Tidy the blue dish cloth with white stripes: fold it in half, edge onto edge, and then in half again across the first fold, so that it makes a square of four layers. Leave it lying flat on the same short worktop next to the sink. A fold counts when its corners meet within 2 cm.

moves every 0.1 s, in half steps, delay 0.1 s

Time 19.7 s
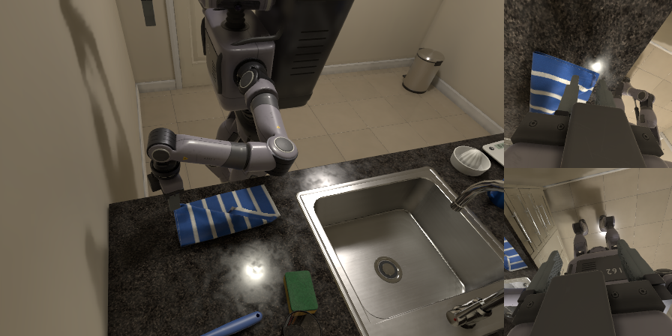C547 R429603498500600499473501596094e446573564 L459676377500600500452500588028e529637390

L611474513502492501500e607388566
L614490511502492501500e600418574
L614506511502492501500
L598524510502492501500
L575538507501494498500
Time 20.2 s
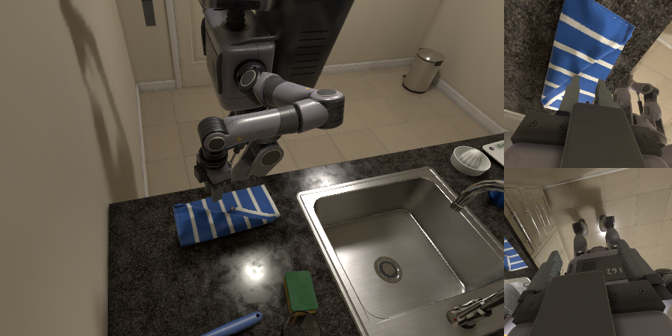C547 R429603498500600499473501596094e446573564 L488670380499600500447500584028e556611407

L543538503501496498500
L518530502
L506516500
hold
hold
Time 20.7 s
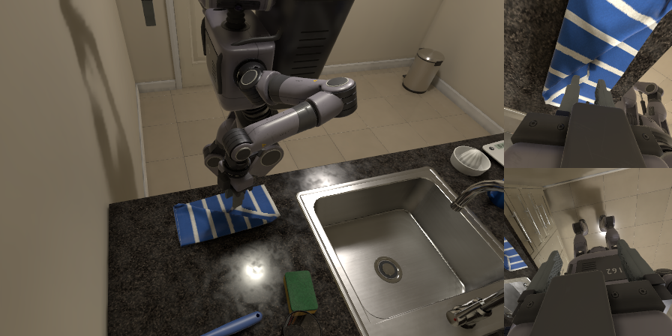C547 R429603498500600499473501596094e446573564 L499678381500600500444500583028e563609414

hold
L499514504500490500496
L499530508500482500500
L501540511500482500500
L499542508500486500500
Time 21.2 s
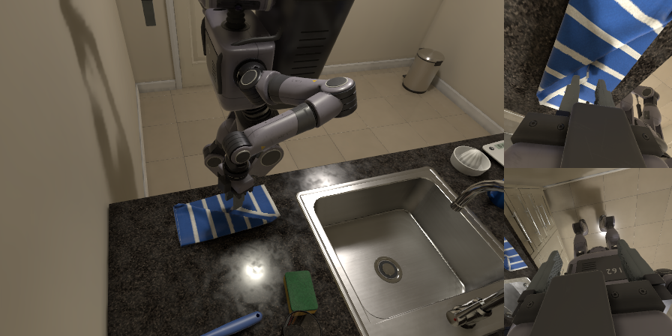C547 R429603498500600499473501596094e446573564 L499682382500600500437500578028e562609414

L501542504500492500500
L499536502
L500520500
hold
hold
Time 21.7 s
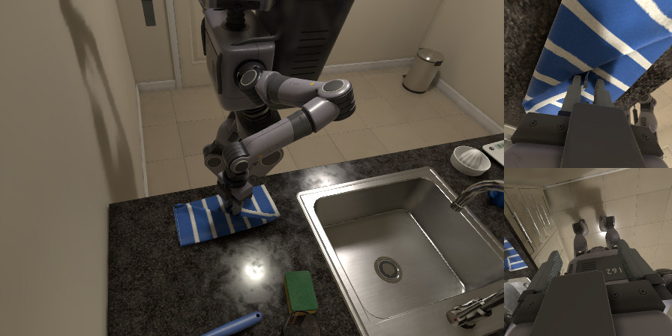C547 R429603498500600499473501596094e446573564 L499691383500600500433500575024e561610412

hold
L500502500
L500504500
L500506500
L500508500
L500508500
L500500500
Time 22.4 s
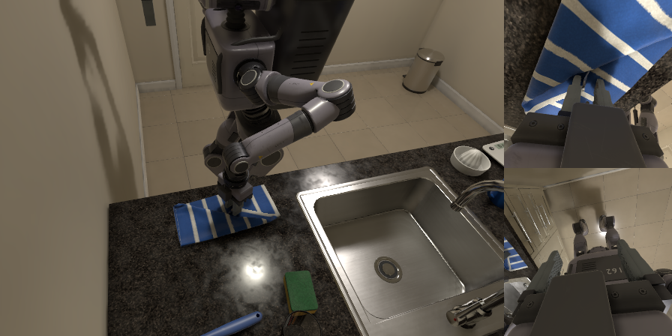C547 R429603499500600499473501596094e446573564 L499691383500600500433500575024e561610412

hold
hold
hold
hold
hold
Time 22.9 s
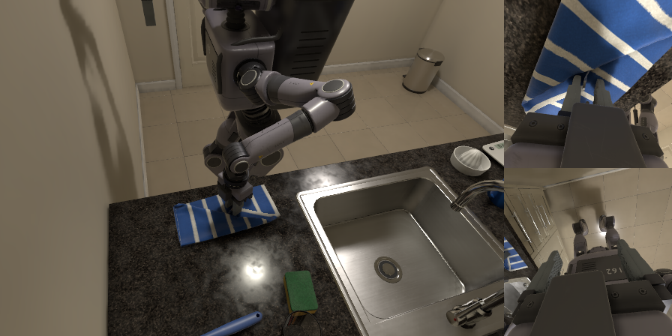C547 R429603498500600499473501596094e446573564 L499691383500600500433500575024e561610412

L500498500
L500498500500500500476
L500498500
hold
hold
hold
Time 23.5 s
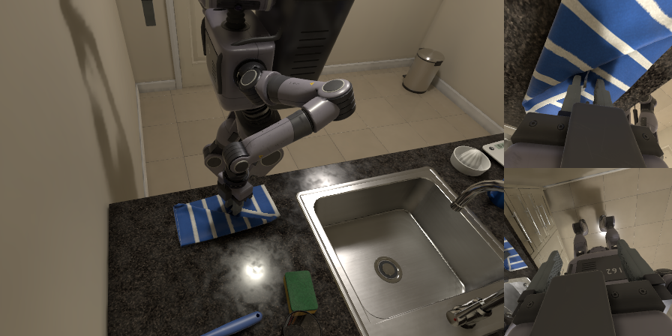C547 R429603498500600499473501596094e446573564 L499691383500600500433500575014e561610412

hold
hold
hold
L502494501501508498500
L507486504503518499500
L515474513505536497500
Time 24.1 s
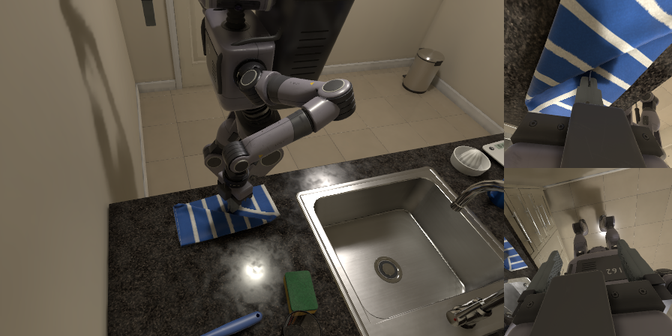C547 R429603498500600499473501596094e446573564 L500690383501600500437500577002e561609412

L522466522507550498500
L528466526509558499500
L531470529509560499500
L534478532511560499500
L538484533510560501500
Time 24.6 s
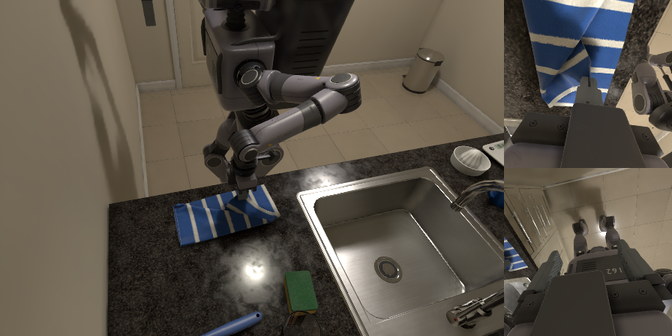C547 R429603498500600499473501596094e446573564 L506682389503600507479494598002e566608418

L540492534510560501500
L538498533510560503500
L534502532510554503500
L529506526510546503500
L521506519508532502500
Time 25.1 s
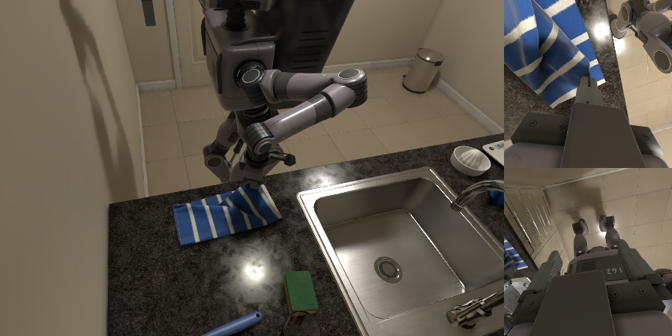C547 R429603498500600499473501596094e446573564 L516680398506599513531485594002e573610426

L512504510504520501500
L506502506502510501500
hold
L500500500
hold
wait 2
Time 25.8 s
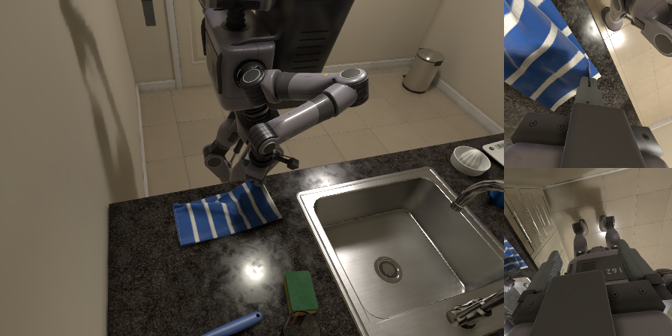C547 R429603498500600499473501596094e446573564 L519681400507598516543483589002e575611429

L506504506
L515510513
L519516514
L517522514500502500500
L512524510
L508524507
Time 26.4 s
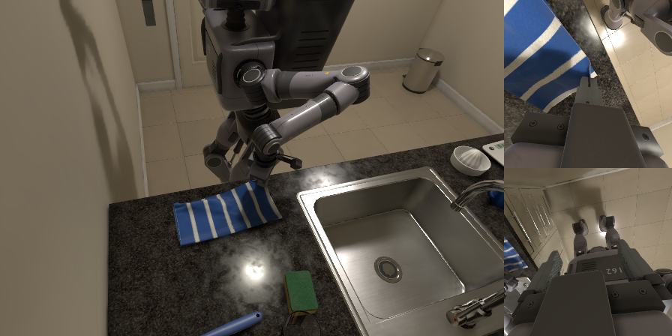C547 R429603498500600499473501596094e446573564 L522684403507598516543483589002e577611432

L505518504
L501512503
L500506500
hold
hold
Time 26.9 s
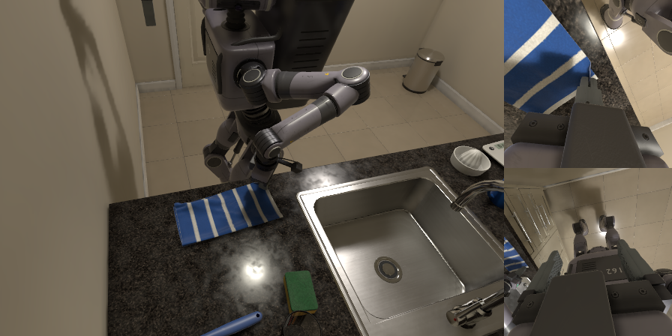C547 R429603498500600499473501596094e446573564 L523689404507599516543483588002e577611432

hold
L500500500500500500518
hold
hold
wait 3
L499496502503500499500e499506496
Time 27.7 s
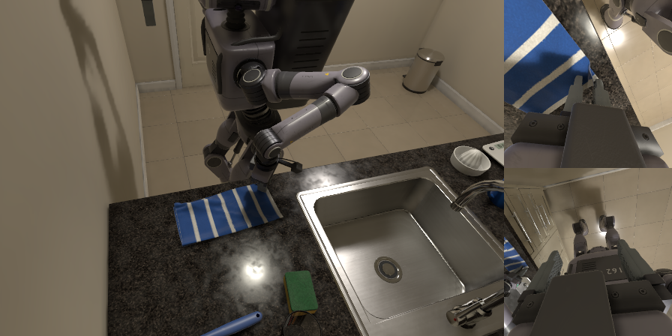C547 R429603498500600499473501596094e446573564 L523689404507599516543483588020e577611432

L503486505508500496500
L503484509509500497500
L506488514510500495500
L509498518508500494500
L508508515510500495500
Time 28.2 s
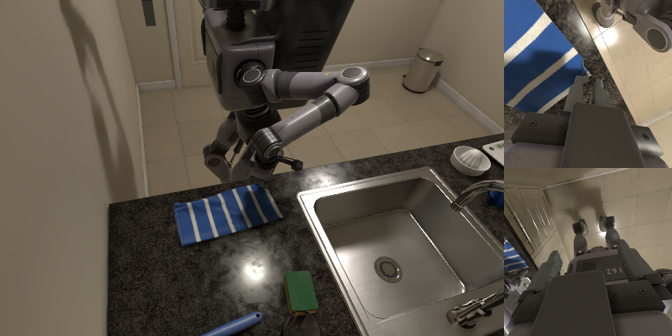C547 R429603498500600499473501596094e446573564 L524686406511597522543475587020e577611432

L506514513508500496500
L505516510
L504512508
L501508504
L500504500
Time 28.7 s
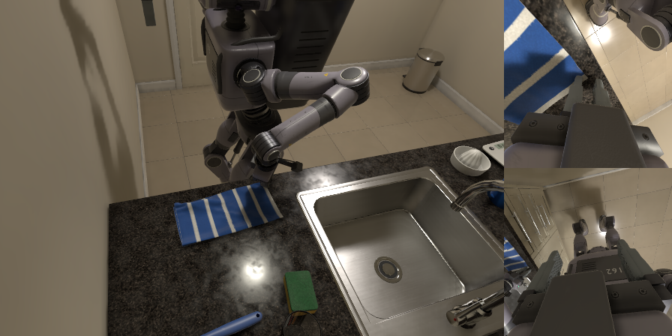C547 R429603498500600499473501596094e446573564 L526689409513596526542471586020e576611431

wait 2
L500502500
hold
L500494500
L500484500
L501470498
L497458495
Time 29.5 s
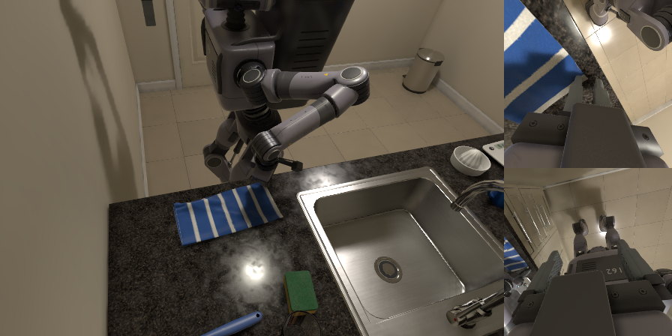C547 R429603498500600499473501596094e446573564 L526688409513596526542471586020e576611431

L496454492500500500540
L494458494502500501540
L483454482499510504540
L460440462493530508540
L440434445488544513540
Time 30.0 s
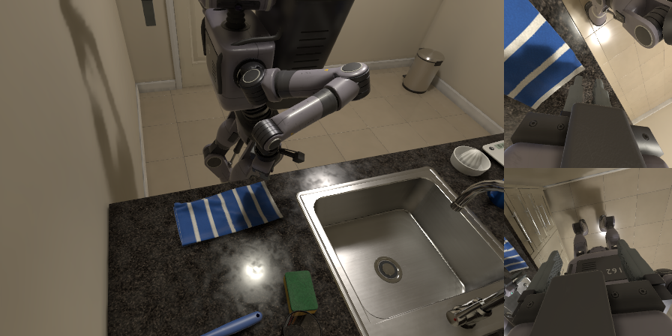C547 R429603498500600499473501596094e446573564 L524676407513596525545472585027e576609432

L430440436485552514518
L424452429485552514500
L419464424486554517500
L423484427486550517500
L430506436487544515500
